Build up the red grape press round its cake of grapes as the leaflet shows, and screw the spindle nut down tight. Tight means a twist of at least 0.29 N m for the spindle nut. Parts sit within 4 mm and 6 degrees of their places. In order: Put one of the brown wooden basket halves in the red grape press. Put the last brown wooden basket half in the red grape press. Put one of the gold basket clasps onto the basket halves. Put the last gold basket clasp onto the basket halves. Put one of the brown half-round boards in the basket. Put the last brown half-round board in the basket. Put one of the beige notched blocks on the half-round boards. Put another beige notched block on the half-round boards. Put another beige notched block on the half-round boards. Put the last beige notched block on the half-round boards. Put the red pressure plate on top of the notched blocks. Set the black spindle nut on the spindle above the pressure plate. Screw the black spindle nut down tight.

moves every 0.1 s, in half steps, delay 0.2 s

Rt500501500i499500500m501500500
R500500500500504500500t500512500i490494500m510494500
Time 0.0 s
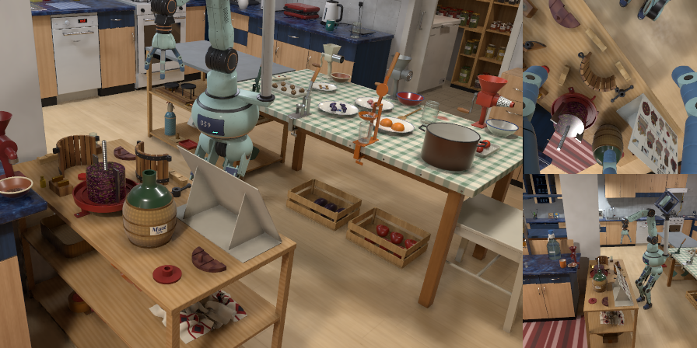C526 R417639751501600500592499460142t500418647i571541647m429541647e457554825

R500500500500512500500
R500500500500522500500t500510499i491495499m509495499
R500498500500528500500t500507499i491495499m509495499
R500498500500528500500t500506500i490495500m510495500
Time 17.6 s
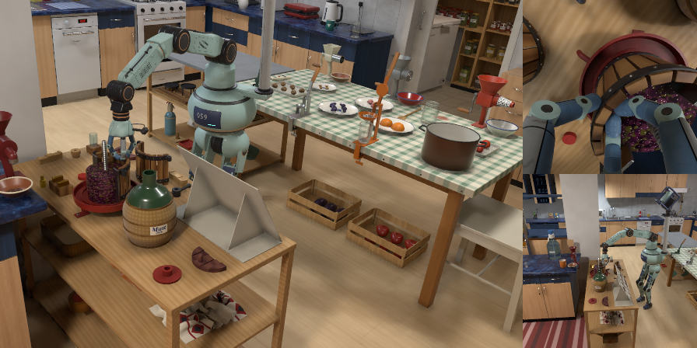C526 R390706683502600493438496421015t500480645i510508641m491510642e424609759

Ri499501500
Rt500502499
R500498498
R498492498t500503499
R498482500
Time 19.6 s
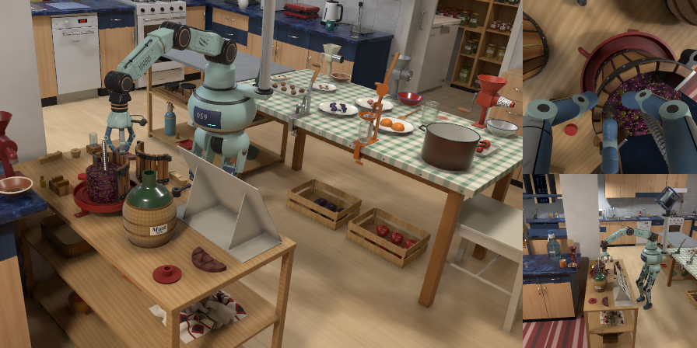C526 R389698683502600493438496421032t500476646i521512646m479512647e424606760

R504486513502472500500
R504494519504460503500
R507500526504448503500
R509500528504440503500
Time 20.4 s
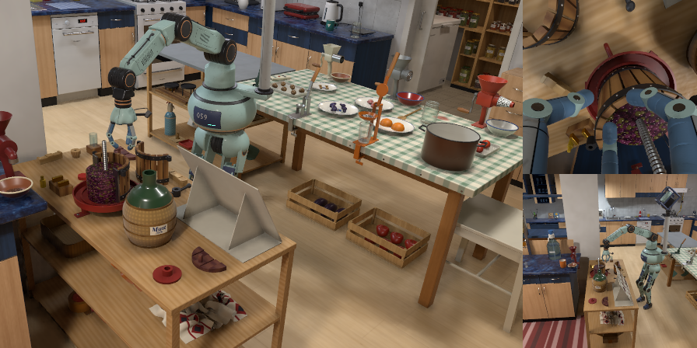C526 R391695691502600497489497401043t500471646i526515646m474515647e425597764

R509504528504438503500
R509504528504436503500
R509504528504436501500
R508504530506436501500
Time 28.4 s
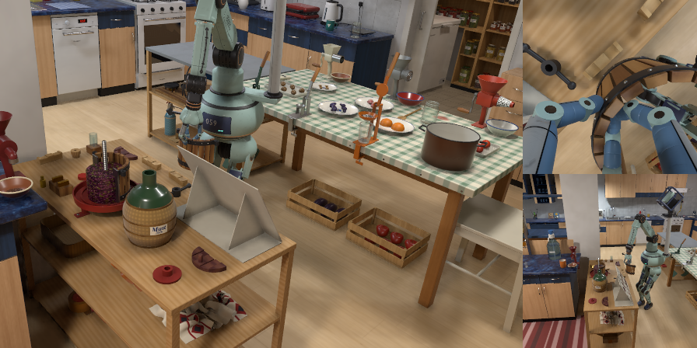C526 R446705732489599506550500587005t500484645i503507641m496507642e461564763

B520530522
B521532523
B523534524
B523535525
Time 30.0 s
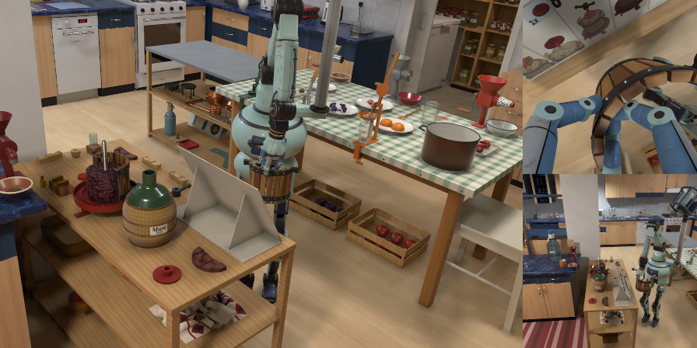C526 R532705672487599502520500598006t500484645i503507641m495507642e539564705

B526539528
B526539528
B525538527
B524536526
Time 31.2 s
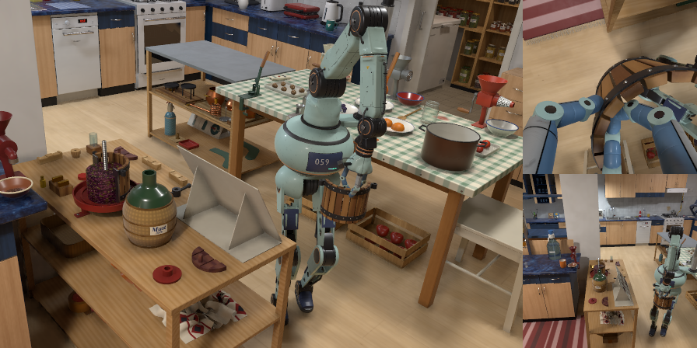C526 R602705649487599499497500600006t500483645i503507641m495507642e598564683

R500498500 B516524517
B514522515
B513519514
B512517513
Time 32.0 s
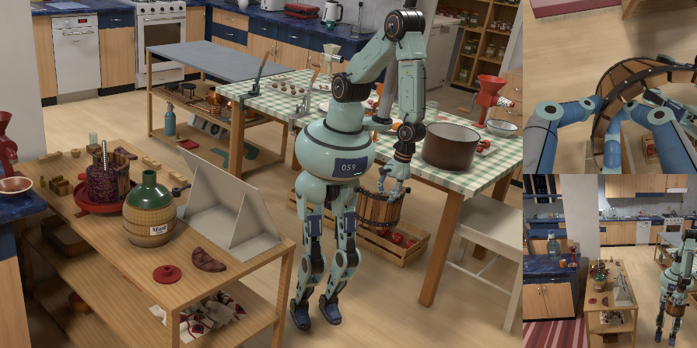C526 R634705643488599498487500599005t500484645i503507641m496507642e628564677

B505506505
B503504503
hold
B502501499
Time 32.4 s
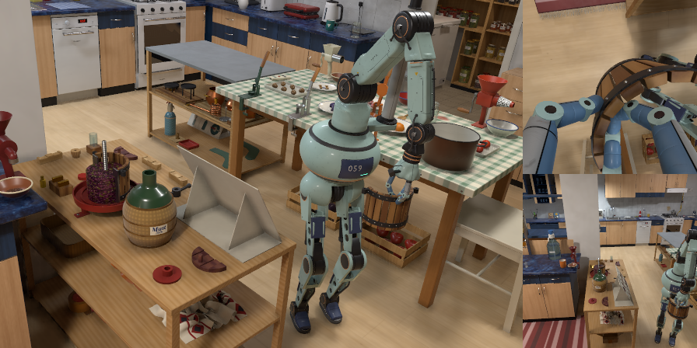C526 R640705643488599498485500599005t500484645i503507641m495507642e632564676

B505501496
B509502493
B513503489
B517503486
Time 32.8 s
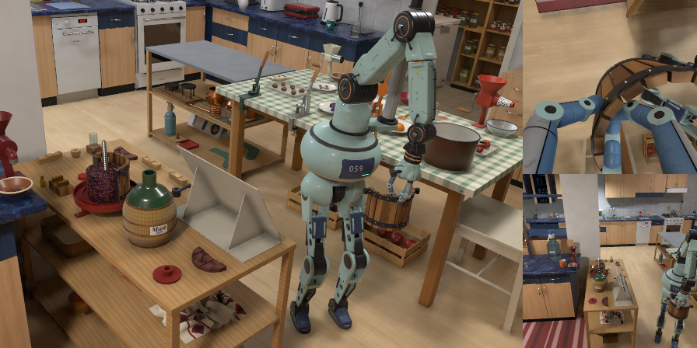C526 R640705642488599498485501599006t500484645i503507641m495507642e633564675

B521504483
B525505480
B529505477
B533506475
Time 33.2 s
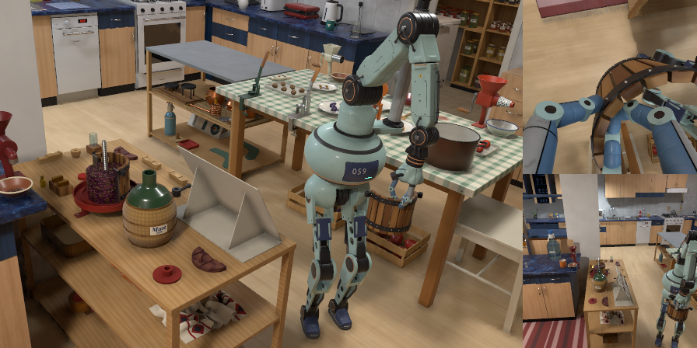C526 R641705635488599498489501599006t500483645i503507641m495507642e634564668

B536507471
B539507468
B543507466
B546508464
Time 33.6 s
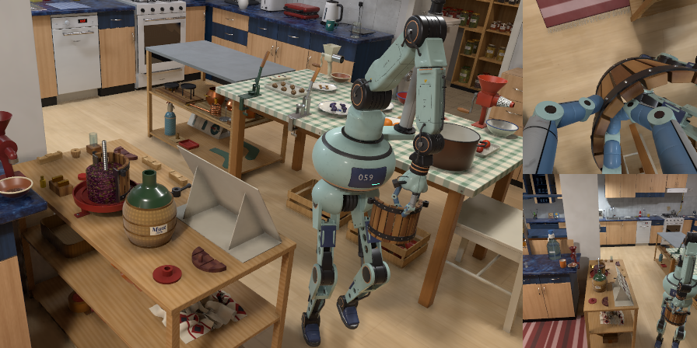C526 R640705620488599499497501600005t500483645i503507641m496507642e636564654

B549508461
B552508458
B555509456
B558510454
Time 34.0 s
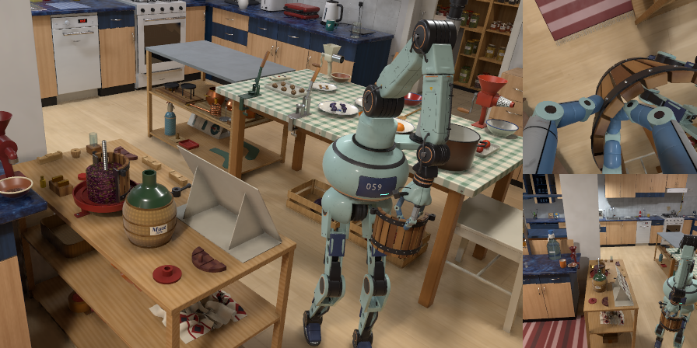C526 R636705596488599501510501599005t500484645i503507641m495507642e637564627

B560510452
B563510450
B565510449
B566510447
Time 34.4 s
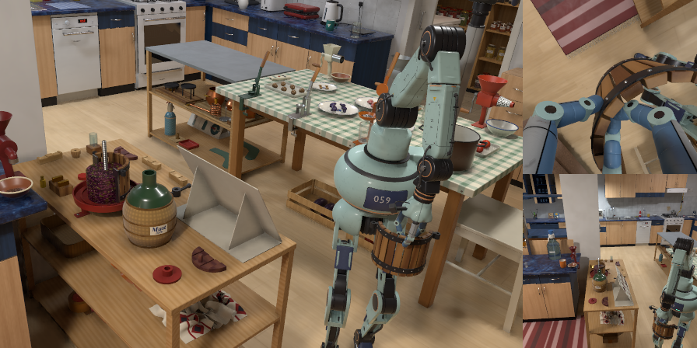C526 R630705573488599502523501597006t500484645i503507641m495507642e635564607

B567510446
R500498502500498500500 B570511444
B571511444
B572511443
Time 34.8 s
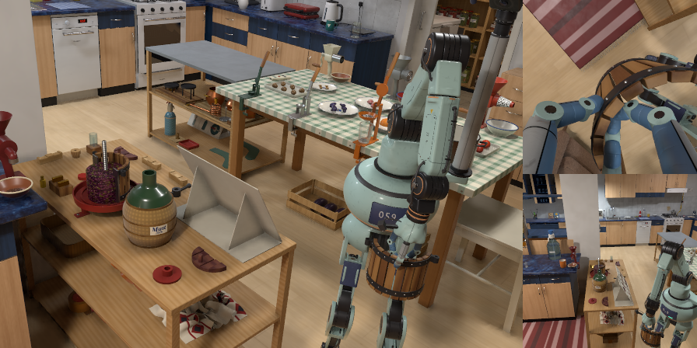C526 R617705545488599504538501592006t500483645i503507641m495507642e628564578

B572511443
B573511443
B574511441
B574511440
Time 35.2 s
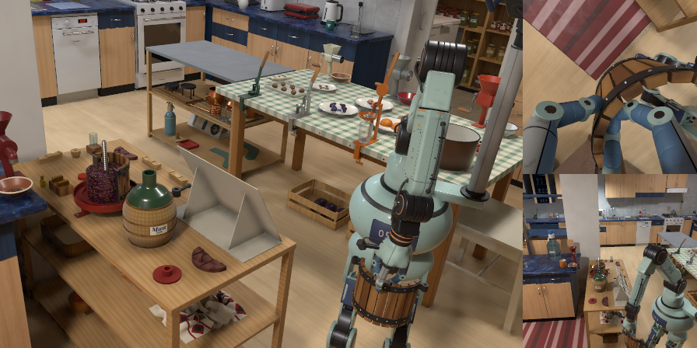C526 R599706517489599506553501585005t500484645i503507641m496507642e615564548

B573511442
B574511442
B573511442
B572511442
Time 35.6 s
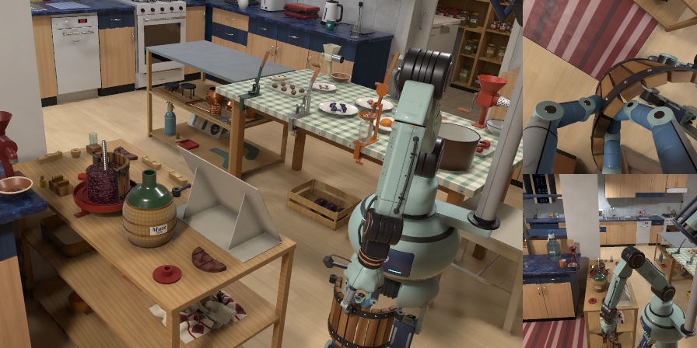C526 R575705493490599508567501574005t500484645i503507641m495507642e596564520

B570510444
B569510445
B568511446
B566511447
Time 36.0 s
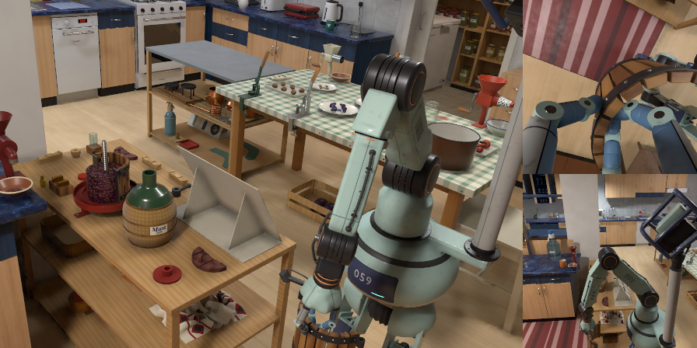C526 R548705473492599510579501561006t500483645i503507641m495507642e573564496

B564510449
B563510451
B560509453
B558509453
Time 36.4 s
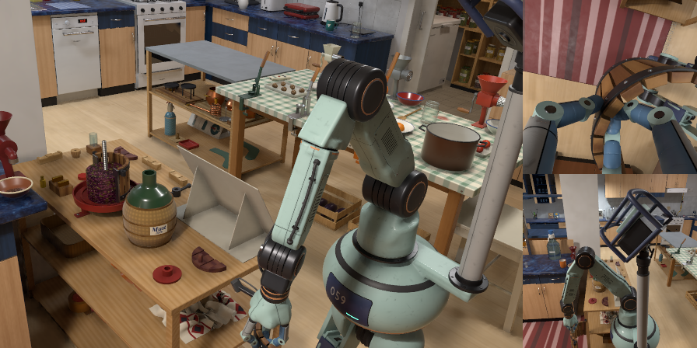C526 R520705460494599511588501547005t500484645i503507641m496507642e549564478

B556509455
B552509458
B550509460
B546508463
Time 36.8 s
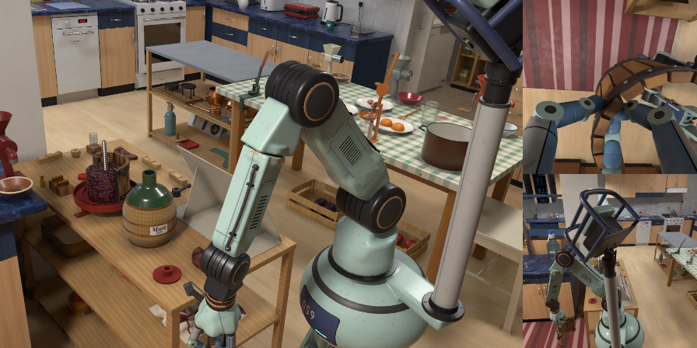C526 R491706451495599512595501532006t500484645i503507641m495507642e520564464

B543507466
B539507469
B536507472
B533506474
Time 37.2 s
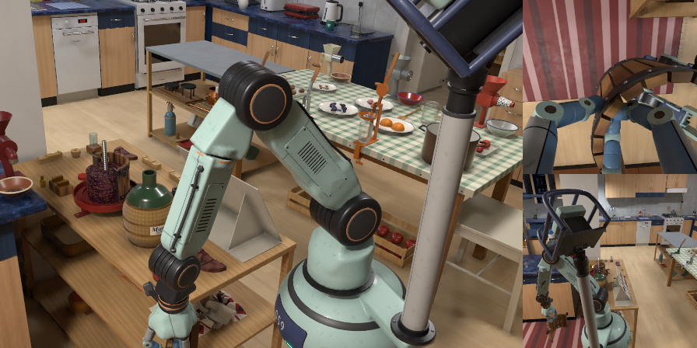C526 R472706448497599512597501523006t500483645i503507641m495507642e505564459

B529505477
B525504480
B521504483
B517504486
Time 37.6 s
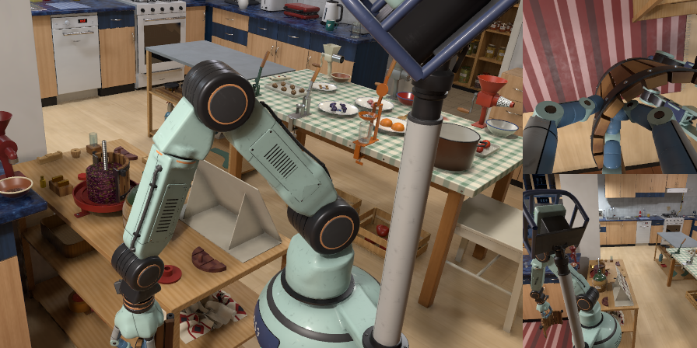C526 R457706447498599512599501515005t500484645i503507641m496507642e490564455

B513503489
B509502492
B505501496
hold
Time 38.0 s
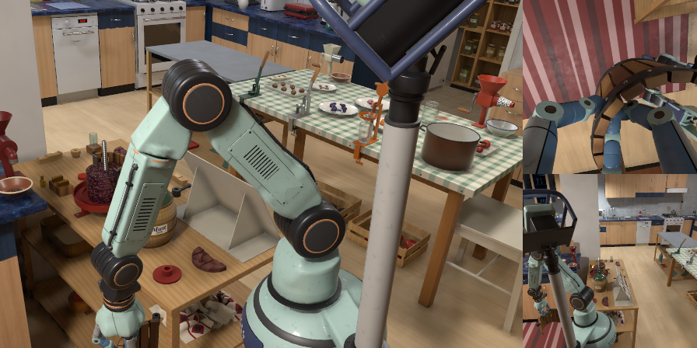C526 R448706447498599512599501510006t500484645i503507641m495507642e482564454

hold
hold
B502501497
B505502492
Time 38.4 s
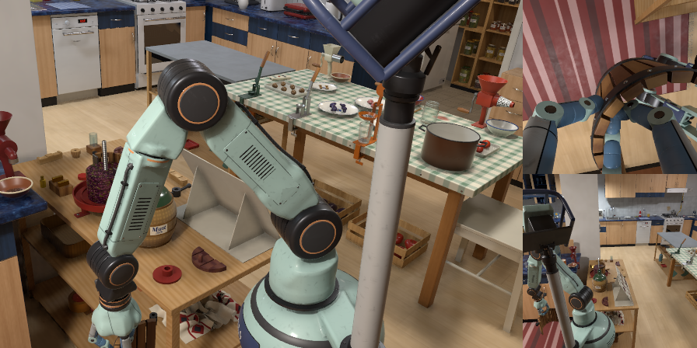C526 R447705448498599512600501510006t500483645i503507641m495507642e481564453

B509504485
B512505479
B516507473
B520509467
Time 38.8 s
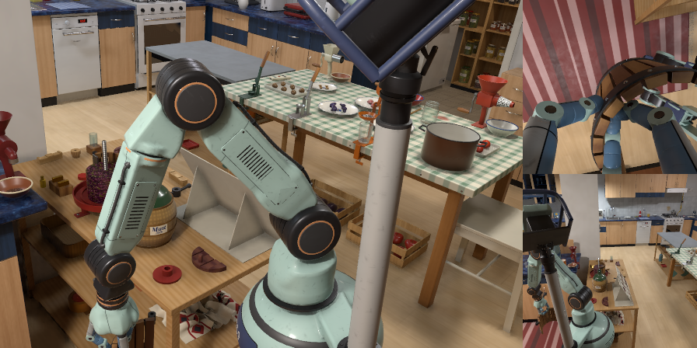C526 R444705449498599512600501506006t500484645i503507641m495507642e477564453

B523510460
B526511454
B530512449
B533513444
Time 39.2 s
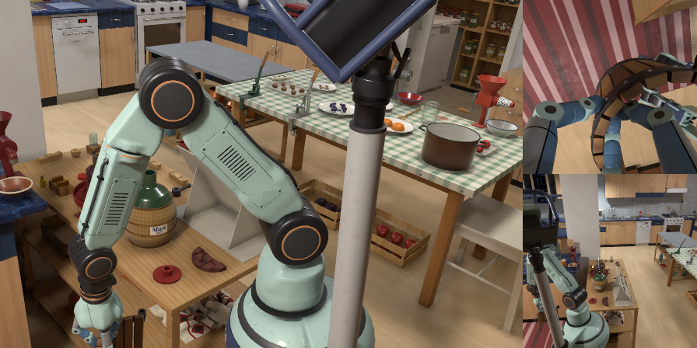C526 R434705453500599512600501495006t500483645i503507641m495507642e467564454

B535514440
B538515436
B540516432
B543516427
